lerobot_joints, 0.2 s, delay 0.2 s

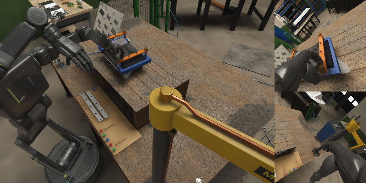R joints 130 3 -81 72 -90 100 -111, 431 71 638, 0 0 -100, 100 0 0, 96, tips 15 -12 123, 21 106 124, 4 106 125, -13 107 122, -28 104 102. L joints 87 74 -70 112 57 -115 96, 408 459 394, 0 0 -100, -34 -94 1, 35, tips 15 -22 124, 24 -72 125, 6 -72 125, -10 -40 66, -22 -39 59. Torso joints 381. Base. Camera 885 -399 1090, -27 63 -73, 94 33 -5
{"right_j1.pos": 130.2, "right_j2.pos": 2.7, "right_j3.pos": -80.7, "right_j4.pos": 72.0, "right_j5.pos": -89.8, "right_j6.pos": 100.0, "right_j7.pos": -110.5, "right_grip.pos": 100, "right_thumb_x.pos": 14.9, "right_thumb_y.pos": -12.0, "right_thumb_z.pos": 123.1, "right_index_x.pos": 21.1, "right_index_y.pos": 105.6, "right_index_z.pos": 124.2, "right_middle_x.pos": 3.9, "right_middle_y.pos": 106.3, "right_middle_z.pos": 125.3, "right_ring_x.pos": -12.6, "right_ring_y.pos": 106.7, "right_ring_z.pos": 121.6, "right_little_x.pos": -28.2, "right_little_y.pos": 104.3, "right_little_z.pos": 102.2, "left_j1.pos": 86.6, "left_j2.pos": 73.5, "left_j3.pos": -69.7, "left_j4.pos": 112.3, "left_j5.pos": 57.4, "left_j6.pos": -114.7, "left_j7.pos": 95.7, "left_grip.pos": 37, "left_thumb_x.pos": 15.0, "left_thumb_y.pos": -22.0, "left_thumb_z.pos": 124.2, "left_index_x.pos": 23.6, "left_index_y.pos": -71.6, "left_index_z.pos": 125.1, "left_middle_x.pos": 6.1, "left_middle_y.pos": -72.4, "left_middle_z.pos": 125.4, "left_ring_x.pos": -9.8, "left_ring_y.pos": -40.4, "left_ring_z.pos": 66.0, "left_little_x.pos": -21.7, "left_little_y.pos": -39.5, "left_little_z.pos": 59.2, "t1.pos": 381.1, "forward.pos": 0.0, "left.pos": 0.0, "turn_left.pos": 0.0}

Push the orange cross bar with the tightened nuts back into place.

{"right_j1.pos": 130.2, "right_j2.pos": 2.7, "right_j3.pos": -80.7, "right_j4.pos": 72.0, "right_j5.pos": -89.8, "right_j6.pos": 100.0, "right_j7.pos": -110.5, "right_grip.pos": 100, "right_thumb_x.pos": 14.9, "right_thumb_y.pos": -12.0, "right_thumb_z.pos": 123.1, "right_index_x.pos": 21.1, "right_index_y.pos": 105.6, "right_index_z.pos": 124.3, "right_middle_x.pos": 3.9, "right_middle_y.pos": 106.3, "right_middle_z.pos": 125.3, "right_ring_x.pos": -12.6, "right_ring_y.pos": 106.7, "right_ring_z.pos": 121.6, "right_little_x.pos": -28.2, "right_little_y.pos": 104.3, "right_little_z.pos": 102.2, "left_j1.pos": 86.6, "left_j2.pos": 73.5, "left_j3.pos": -69.7, "left_j4.pos": 112.3, "left_j5.pos": 57.4, "left_j6.pos": -114.7, "left_j7.pos": 95.7, "left_grip.pos": 24, "left_thumb_x.pos": 15.5, "left_thumb_y.pos": -31.0, "left_thumb_z.pos": 123.2, "left_index_x.pos": 23.2, "left_index_y.pos": -66.5, "left_index_z.pos": 124.7, "left_middle_x.pos": 6.1, "left_middle_y.pos": -66.8, "left_middle_z.pos": 124.5, "left_ring_x.pos": -9.8, "left_ring_y.pos": -40.4, "left_ring_z.pos": 65.6, "left_little_x.pos": -21.5, "left_little_y.pos": -39.5, "left_little_z.pos": 59.3, "t1.pos": 381.1, "forward.pos": 0.0, "left.pos": -0.2, "turn_left.pos": 0.0}
